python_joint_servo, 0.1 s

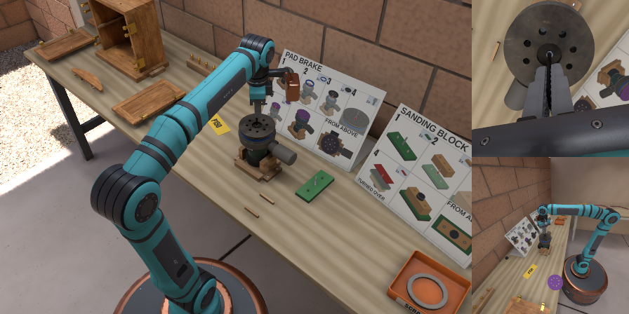R joints -4 -14 102 0 91 59, 505 29 247, 1 1 -100, 82 58 1, 5. Base. Camera -327 -559 1084, 54 45 -71, 60 -80 -5
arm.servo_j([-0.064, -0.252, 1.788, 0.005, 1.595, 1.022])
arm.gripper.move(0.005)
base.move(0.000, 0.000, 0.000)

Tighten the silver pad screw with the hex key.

arm.servo_j([-0.066, -0.256, 1.793, -0.002, 1.594, 1.687])
arm.gripper.move(0.000)
